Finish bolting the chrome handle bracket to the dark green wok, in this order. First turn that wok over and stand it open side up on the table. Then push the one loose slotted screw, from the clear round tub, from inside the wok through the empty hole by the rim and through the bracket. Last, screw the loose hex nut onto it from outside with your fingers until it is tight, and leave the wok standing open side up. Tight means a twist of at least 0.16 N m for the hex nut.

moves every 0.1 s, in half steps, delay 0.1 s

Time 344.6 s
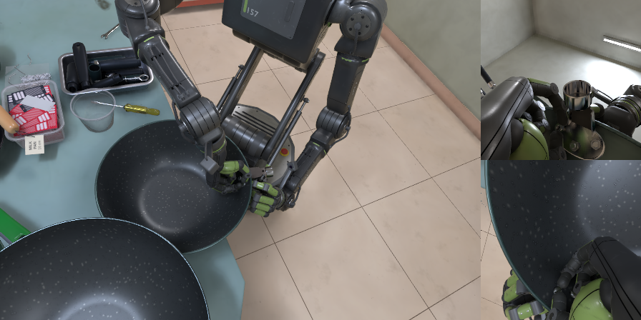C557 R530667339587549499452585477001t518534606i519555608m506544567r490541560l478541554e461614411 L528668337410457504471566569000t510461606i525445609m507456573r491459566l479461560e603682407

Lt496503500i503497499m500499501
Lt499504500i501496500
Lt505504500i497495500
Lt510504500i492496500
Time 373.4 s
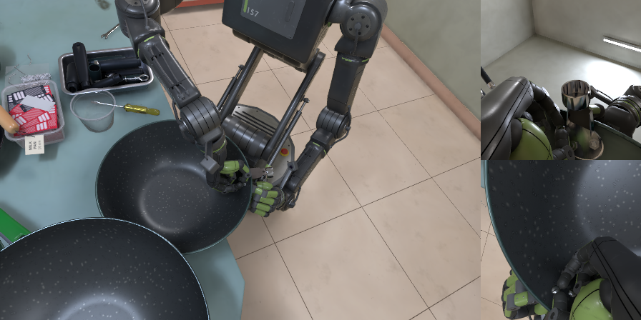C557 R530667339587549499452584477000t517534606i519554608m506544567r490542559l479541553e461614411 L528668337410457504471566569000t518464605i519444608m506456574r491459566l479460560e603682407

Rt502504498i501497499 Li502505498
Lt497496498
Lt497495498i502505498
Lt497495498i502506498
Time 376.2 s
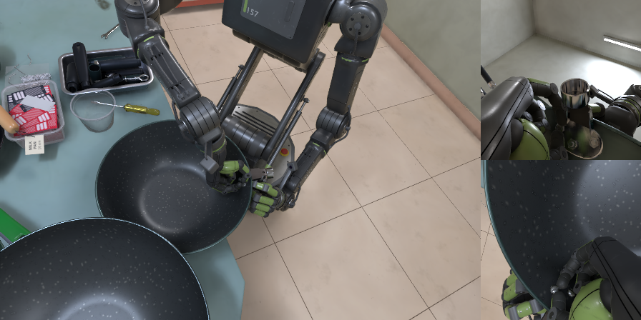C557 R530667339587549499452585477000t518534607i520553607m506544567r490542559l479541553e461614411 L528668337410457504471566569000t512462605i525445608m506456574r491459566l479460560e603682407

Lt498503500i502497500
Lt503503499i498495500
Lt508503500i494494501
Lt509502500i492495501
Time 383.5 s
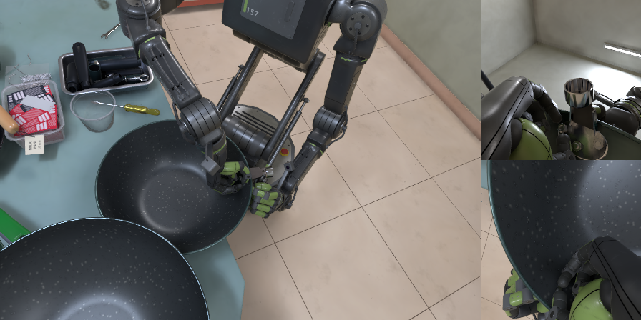C557 R530667338587549499452585477000t517536606i519555608m507543569r490540562l479540556e461614411 L528668336411454500466566567007t518469606i518437608m506456574r491460566l479460560e600682407

L500496503
hold
L500496503
hold
L501496502
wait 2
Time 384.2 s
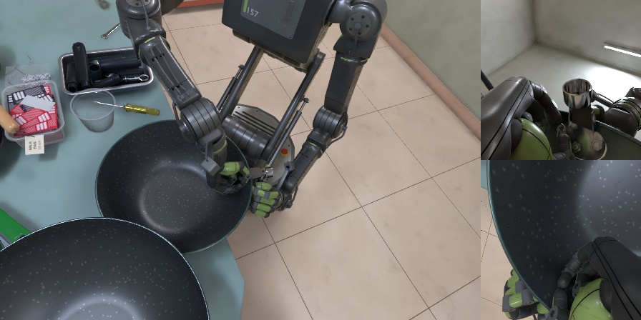C557 R530667338587549499452585477000t517536606i519555608m507543568r490541561l479540555e461614411 L528668336411454500466566567007t518469606i518437608m506456574r491460566l479460560e600682407

hold
Lt500496500i501505500
hold
Lt500496500i501505500
Li500505500
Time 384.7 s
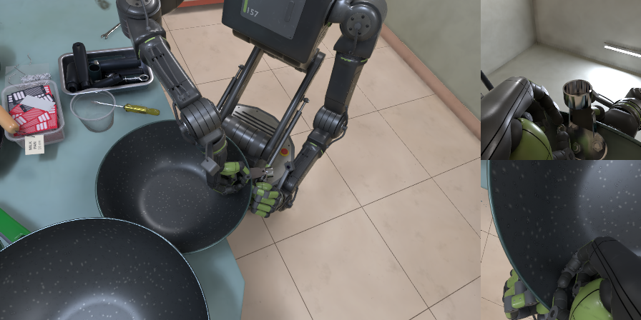C557 R530667338587549499452585477000t517536606i519555608m507543568r490541561l479540555e461614411 L528668336411454500466566567002t518466606i519441608m506456574r491460566l479460560e600682407

Lt500503500i500505500
Ri500497499m500501499r500501499l500500499 Lt500501499i500501499r499500499
Lt500499498i500501498m500501497r499500497l500500498
Lt500496498i500502498m500500497r500500497
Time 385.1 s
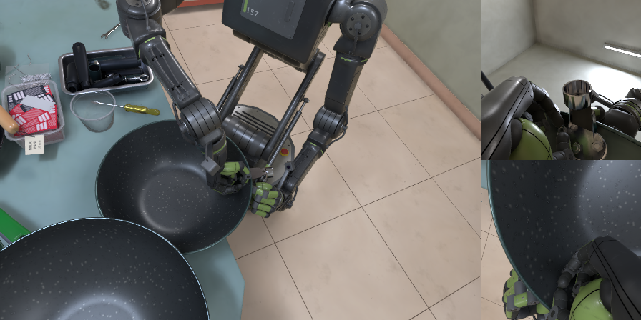C557 R530667338587549499452585477000t517536606i519555608m507544568r490541560l479540554e461614411 L529668336411454500466566567002t518467606i519444608m506456574r490460566l479460559e600682407

Lt500497499m500500497r500500497l501500497
Lt500498500m500500497r500500497
Lm500500497l500500498
Lm500500497r500499498l500499498
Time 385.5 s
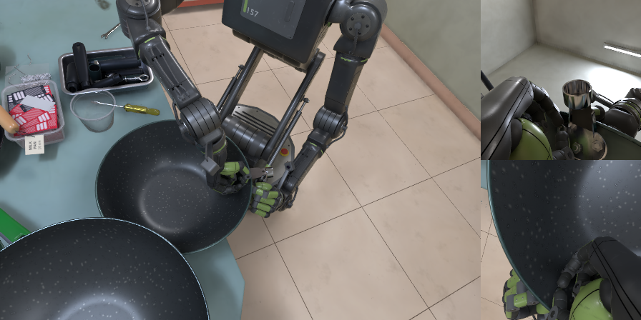C557 R530667338587549499452585477000t517536606i519555608m507544567r490542560l478540554e461614411 L528668336411454500466566567000t518465606i519444607m506456569r490460562l479460556e600682407

Li500503499
hold
hold
hold
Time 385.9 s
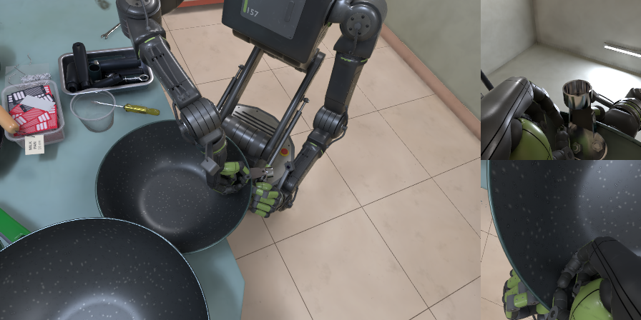C557 R530667338587549499452585477000t517536606i519555608m507544567r490542560l478540554e461614411 L529668336411454500466566567000t518465606i519444607m506456567r490459560l479459555e600682407

hold
hold
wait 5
Li500500499m500500501r500500501l500500501
Lt500502500i500496500m500500502r500500502l500500502
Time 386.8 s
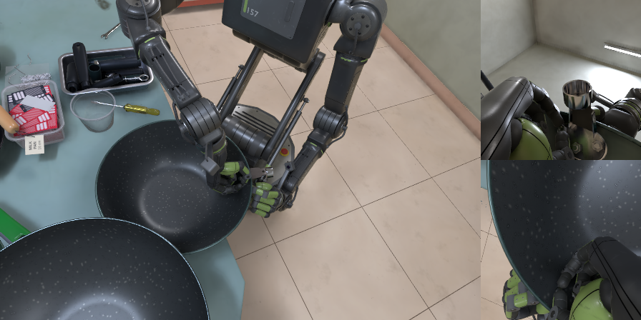C557 R530667338587549499452585477000t517536606i519555608m507544567r490542560l478540554e461614411 L529668336411454500466566567000t518465606i519444607m506456567r490459560l479459555e600682407

Li500495500m500500503r500500503
Lt501502500i500497500m500500503r500500503l500500502
Lm500500503l501500502
Lr500500502
Li500501500m500500502l500500501
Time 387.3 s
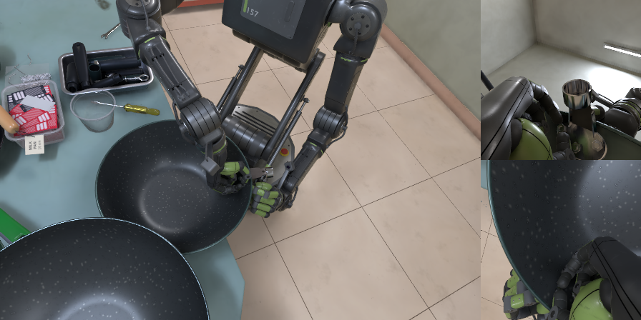C557 R530667338587549499452585477000t517536606i519555608m507544567r490542560l478540554e461614411 L528668336411454500466566567004t518467606i519440607m506456571r490459564l479459558e600682407

Lt500499500i500503500r500500502l500500501
Lt500497499i500506499
Lt500494499i501507499m500499501l500500501
Lt499495499
hold
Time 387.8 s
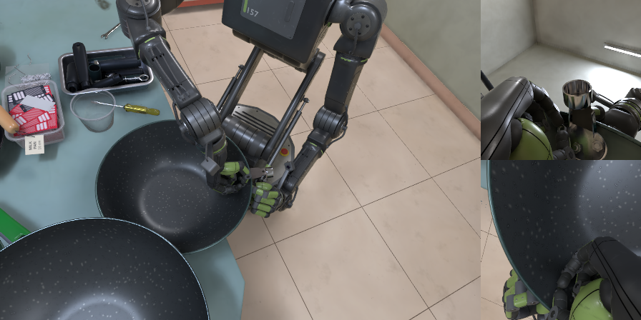C557 R530667338587549499452585477000t517536606i519555608m507544567r490542560l478540554e461614411 L529668336411454500466566567000t518465606i519444608m507456573r490460566l479459559e600682407

Lt498497499i501504498m500500501
Lt498497499i502504498r500500501
Lt497496499i502505498
Li502505498l500500501
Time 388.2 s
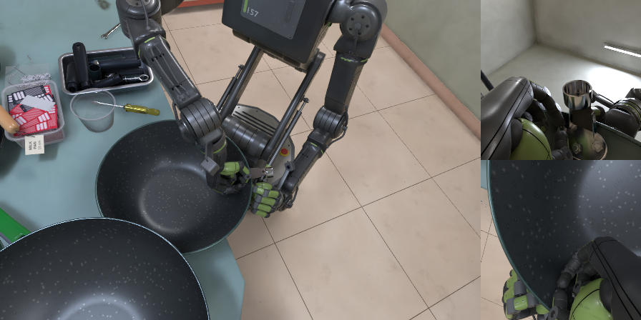C557 R530667338587549499452585477000t517536606i519555608m507544567r490542560l478540554e461614411 L529668336411454500466566567000t516464606i520444608m506456574r490460567l478459559e600682407

Lt498495499i502505498
Li502505498
Lt499495499
Lt498500500i502501499
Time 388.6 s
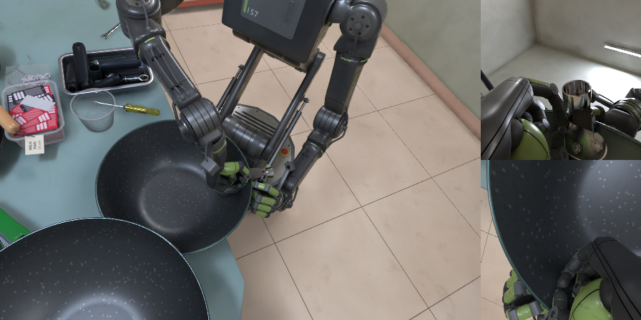C557 R530667338587549499452585477000t517536606i519555608m507544567r490542560l478540554e461614411 L529668336411454500466566567000t512462606i525446608m506456574r490460567l478459560e601682407

Lt496503500i502498500
Li502497500
Lt500503500i500496500
Lt505503500i496496500
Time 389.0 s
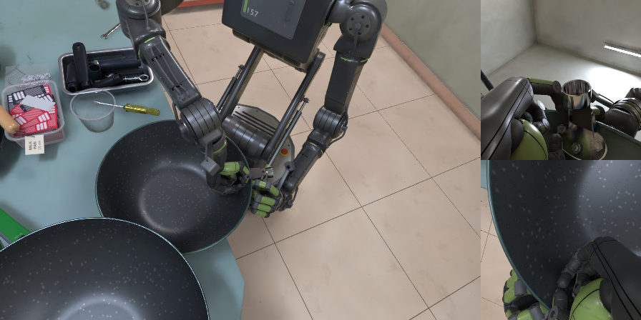C557 R530667338587549499452585477000t517536606i519555608m507544567r490542560l478540554e461614411 L528668336411454500466566567000t508464606i527444608m506456574r490460567l478459560e600682407

Lt509503500i493496500
L500498503t509502500i493497500
Lt505500500i495501500
Lt502497499i498504499
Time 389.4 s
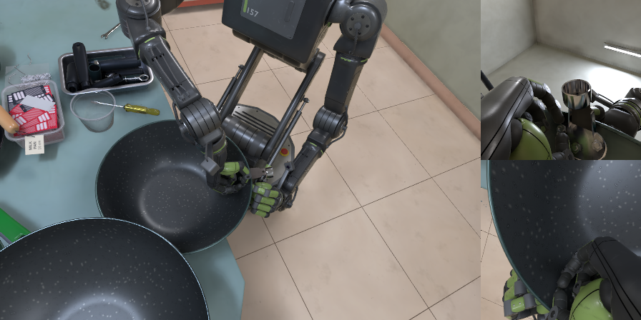C557 R530667338587549499452585477000t517536606i519555608m507544567r490542560l478540554e461614411 L528668336411454500466566567005t518467606i520440608m506456574r490460567l478459560e600682407

Lt500495499i500507499
Lt499495499i501507498
hold
hold
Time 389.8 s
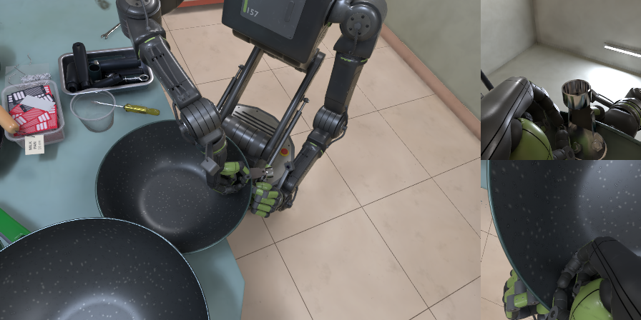C557 R530667338587549499452585477000t517536606i519555608m507544567r490542560l478540554e461614411 L529668336411454500466566567000t518465606i519444608m507456574r490460567l478459560e600682407

Lt498497499i502504498
Lt497496499
Lt497496499i503505498
Lt497496499
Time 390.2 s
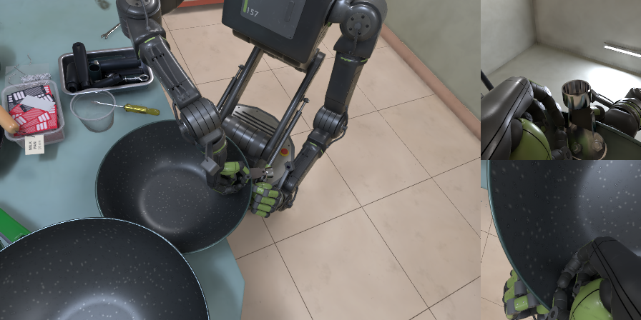C557 R530667338587549499452585477000t517536606i519555608m507544567r490542560l478540554e461614411 L529668336411454500466566567000t515464606i520444608m507456574r490460567l478459560e600682407

Lt498495499i502506498
hold
Lt498500501i502502500
Lt497502501i503499500
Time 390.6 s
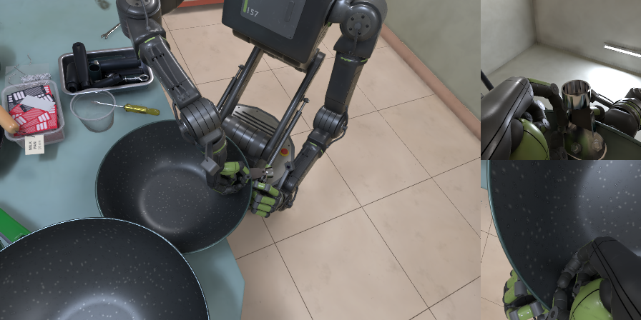C557 R530667338587549499452585477000t517536606i519555608m507544567r490542560l478540554e461614411 L529668336411454500466566567000t511462606i525446608m507456574r490460567l478459560e600682407

Lt496503500i503497500
Lt498503499i501497499
Lt503503500i497496500
Lt508503500i494496500
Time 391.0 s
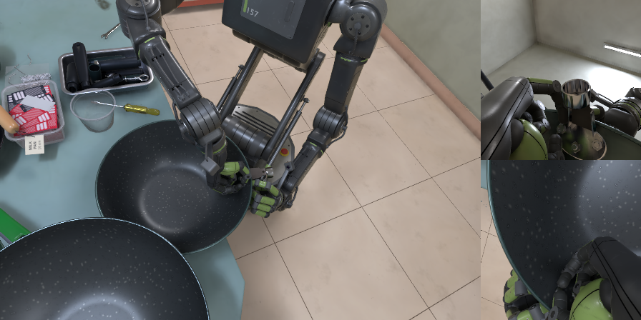C557 R530667338587549499452585477000t517536606i519555608m507544567r490542560l478540554e461614411 L528668336411454500466566567000t508465606i527444607m507456574r490460567l478459560e600682407

Lt510502500i492497500
Li494499500
Lt503499499i497503499
Lt501496499i500506499
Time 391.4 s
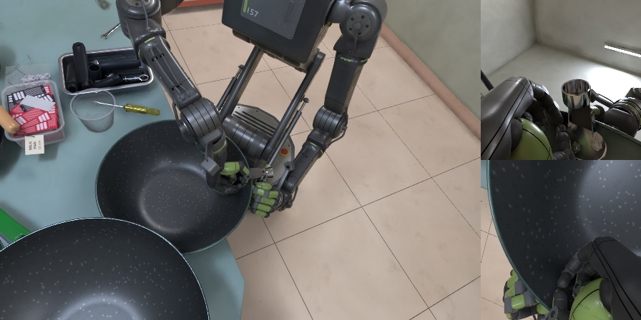C557 R530667338587549499452585477000t517536606i519555608m507544567r490542560l478540554e461614411 L528668336411454500466566567004t518467606i518440608m507456574r490460567l478459560e600682407

Lt500495499i501507499
Lt499496500
hold
Lt498496499i501504498
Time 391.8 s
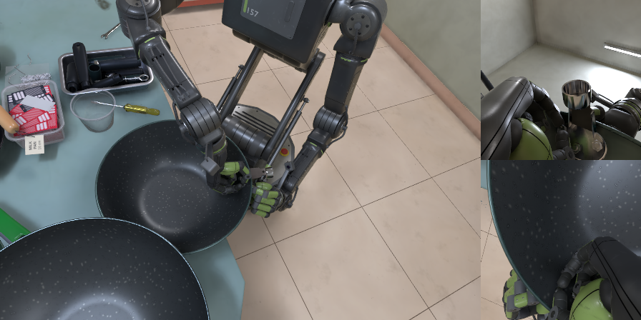C557 R530667338587549499452584477000t517536606i519555608m507544567r490542560l478540554e461614411 L529668336411454500466566567000t518465606i519444608m507456574r490460567l478459560e600682407

Lt497496499i502504498
Li503505498
Lt497496499i503505498
Lt498495499i502505498
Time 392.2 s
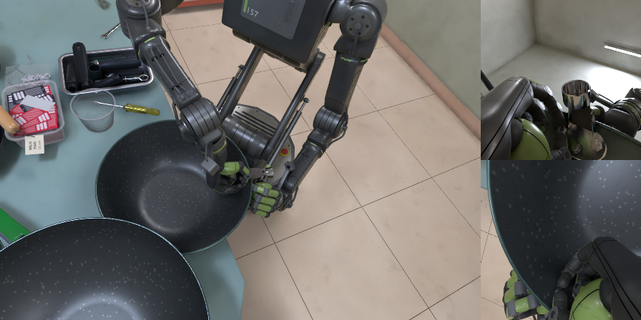C557 R530667338587549499452585477000t517536606i519555608m507544567r490542560l478540554e461614411 L529668336411454500466566567000t515464606i522445608m507456574r490460567l478459560e600682407

Li501505498
Li500505498
Lt497501500i502500499
Lt496503500i503497500
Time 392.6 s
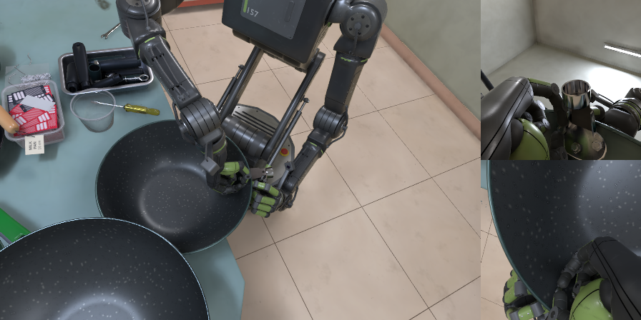C557 R530667338587549499452585477000t517536606i519555608m507544567r490542560l478540554e461614411 L529668336411454500466566567000t512462606i525447608m507456574r490460567l478459560e600682407

hold
Lt501503500i500496500
Lt506503500i495496500
Lt509503500i492496500
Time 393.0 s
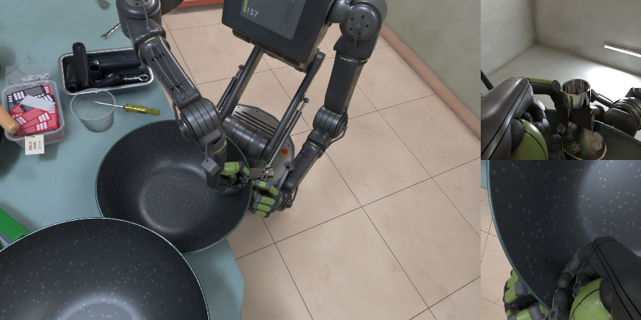C557 R530667338587549499452585477000t517536606i519555608m507544567r490542560l478540554e461614411 L528668336411454500466566567001t510465606i527442608m507456574r490460567l478459560e600682407

Lt508501500i493499500
Li496502499
Lt502497499i499505499
Lt500495499i500507499
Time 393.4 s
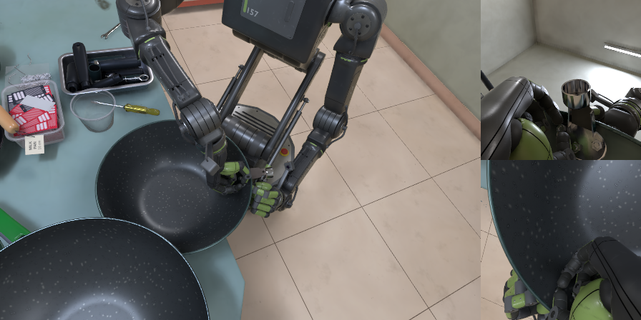C557 R530667338587549499452585477000t517536606i519555608m507544567r490542560l478540554e461614411 L528668336411454500466566567003t519467606i518441607m507456574r490460567l478459560e600682407

Lt499495499i501506499
hold
Lt498496499
Li502504498
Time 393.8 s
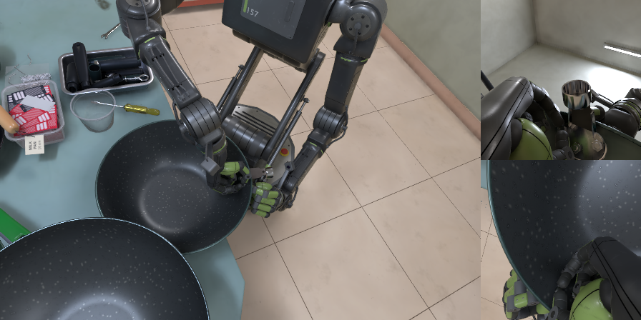C557 R530667338587549499452585477000t517536606i519555608m507544567r490542560l478540554e461614411 L529668336411454500466566567000t518465606i519444608m507456574r490460567l478459560e600682407

Lt498496499
Lt498496499i503505498
Lt497496499i502506498
Lt498495499i502506498
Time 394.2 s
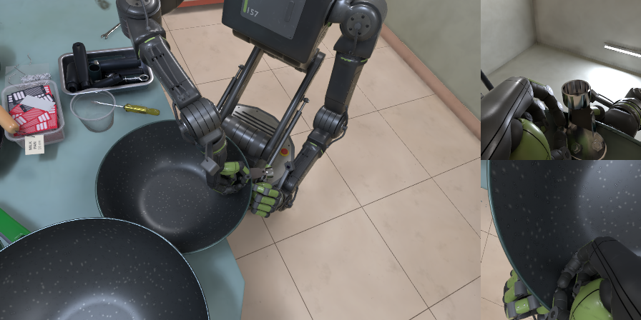C557 R530667338587549499452585477000t517536606i519555608m507544567r490542560l478540554e461614411 L529668336411454500466566567000t514463606i522445608m507456574r490460567l478459560e600682407

Lt499495499
Lt498500500i502501499
Lt497503500i503498499
Lt496503500i503497500
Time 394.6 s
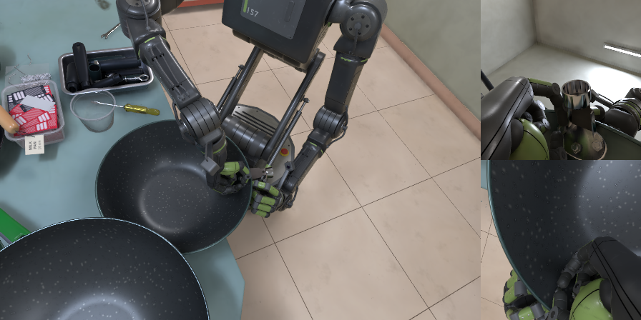C557 R530667338587549499452585477000t517536606i519555608m507544567r490542560l478540554e461614411 L529668336411454500466566567000t511462606i526446608m507456574r490460567l478459560e600682407

Lt499503500i501496500
Lt504503500i497496500
Lt508503500i492496500
Lt509502500i491497500
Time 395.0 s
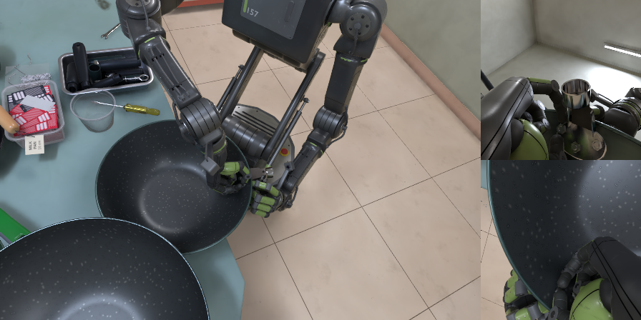C557 R530667338587549499452585477000t517536606i519555608m507544567r490542560l478540554e461614411 L528668336411454500466566567003t511466606i525442607m507456574r490460567l478459560e600682407

Lt506500500i495500500
Lt503498499i499504499
Lt501495499i501507499
Lt500495499i501507499
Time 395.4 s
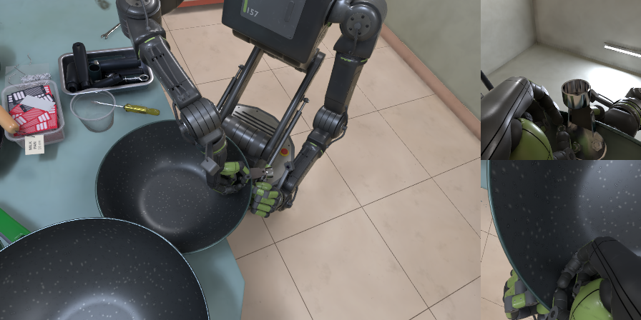C557 R530667338587549499452585477000t517536606i519555608m507544567r490542560l478540554e461614411 L528668336411454500466566567002t519466606i519442607m507456574r490460567l478459560e600682407

Lt499496500
Lt498496499
Li501504498
Lt498496498i502505497
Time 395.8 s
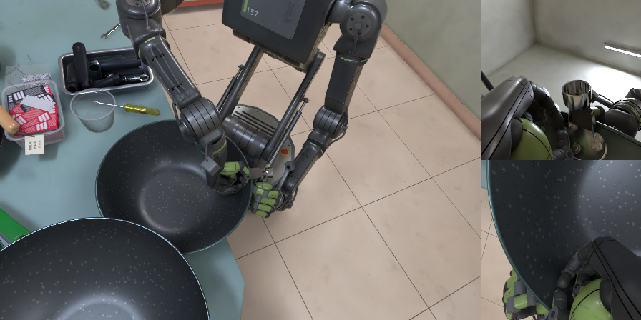C557 R530667338587549499452584477000t517536606i519555608m507544567r490542560l478540554e461614411 L529668336411454500466566567000t517464606i519444608m507456574r490460567l478459560e600682407

Lt497496499
Lt497496499i502505498
Lt498495499i502506498
Lt499495499
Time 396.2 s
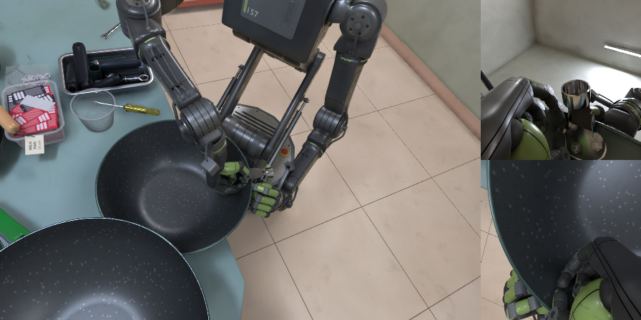C557 R530667338587549499452585477000t517536606i519555608m507544567r490542560l478540554e461614411 L529668336411454500466566567000t513463606i522445608m507456574r490460567l478459560e600682407

hold
Lt497501500i502500499
Lt496503500i503497500
Lt497503500
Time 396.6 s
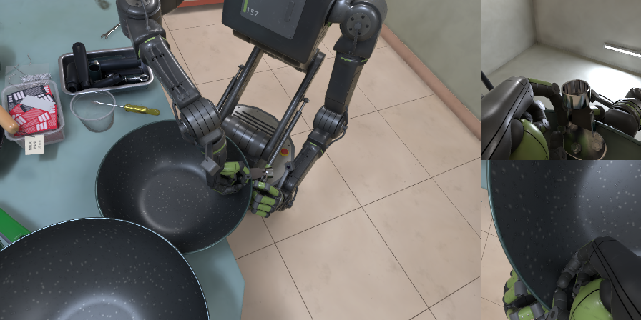C557 R530667338587549499452585477000t517536606i519555608m507544567r490542560l478540554e461614411 L529668336411454500466566567000t510462606i526446608m507456574r490460567l478459560e600682407

Lt502503500i499496500
Lt507503500i495496500
Lt510503500i492496500
Li493499500
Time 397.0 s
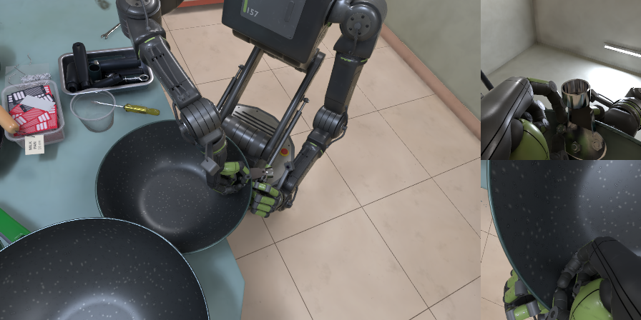C557 R530667338587549499452585477000t517536606i519555608m507544567r490542560l478540554e461614411 L528668336411454500466566567003t513466606i523441608m507456574r490460567l478459560e600682407

Lt504499499i497502499
Lt501497499i500506499
Lt500495499i501507499
Lt499496500
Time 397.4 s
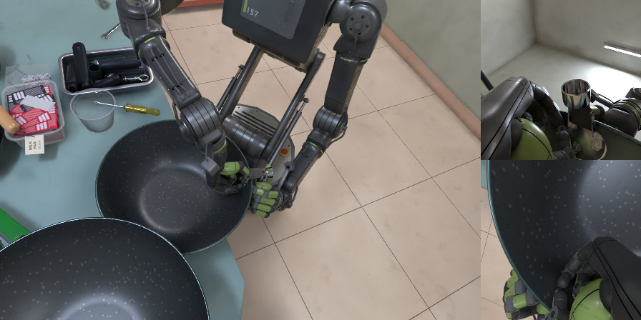C557 R530667338587549499452585477000t517536606i519555608m507544567r490542560l478540554e461614411 L528668336411454500466566567001t519466605i519443607m507456574r490460567l478459560e600682407

Li500504498
hold
Lt499497499i501504498
Lt499497499
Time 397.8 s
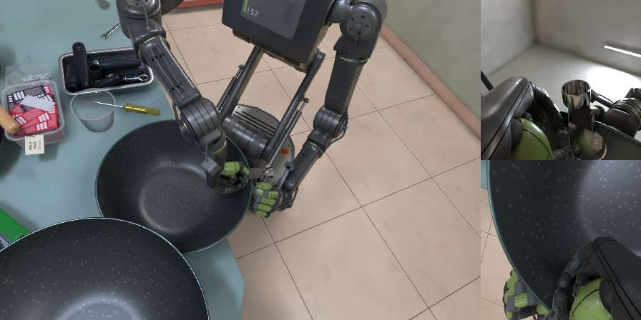C557 R530667338587549499452585477000t517536606i519555608m507544567r490542560l478540554e461614411 L529668336411454500466566567000t518465606i519444608m507456574r490460567l478459560e600682407

hold
Lt499497499
Li502504498
Lt499497499
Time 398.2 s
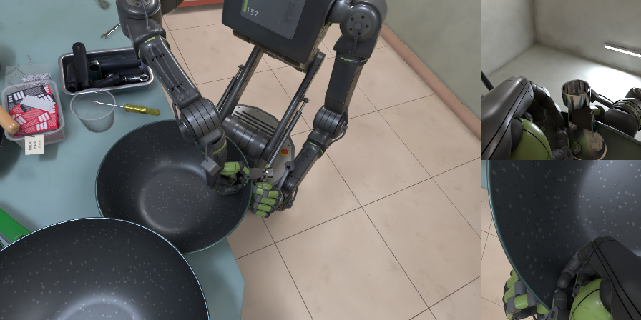C557 R530667338587549499452585477000t517536606i519555608m507544567r490542560l478540554e461614411 L529668336411454500466566567000t516464606i519444608m507456574r490460567l478459560e600682407

Lt499501500i501500499
Lt499502500i501497499
Lt499503500i500496499
Lt501503500
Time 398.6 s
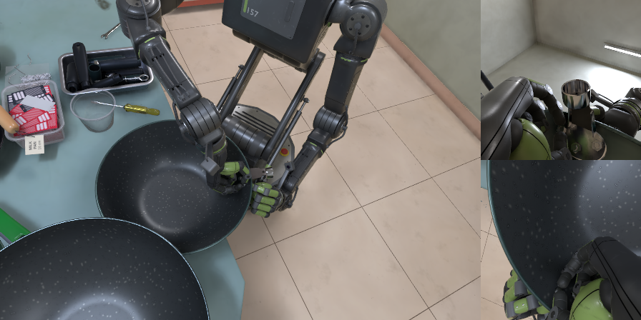C557 R530667338587549499452585477000t517536606i519555608m507544567r490542560l478540554e461614411 L528668336411454500466566567001t515465606i522442607m507456574r490460567l478459560e600682407

Lt502502500i498498500
Lt503501500i497499500
Lt503501500
Lt502499500i499502500
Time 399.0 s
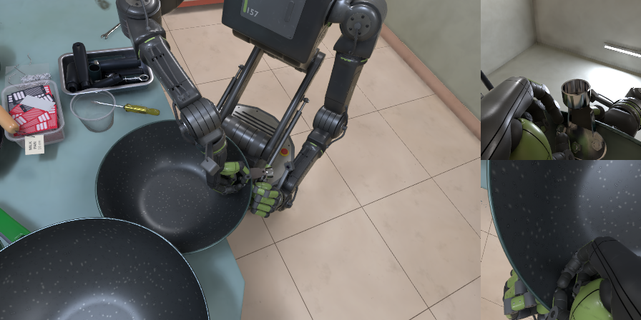C557 R530667338587549499452585477000t517536606i519555608m507544567r490542560l478540554e461614411 L528668336411454500466566567005t517468606i519440607m507456574r490460567l478459560e600682407

Lt501497500i500505500
Lt500495499i501507499
Lt499495499i501506499
hold
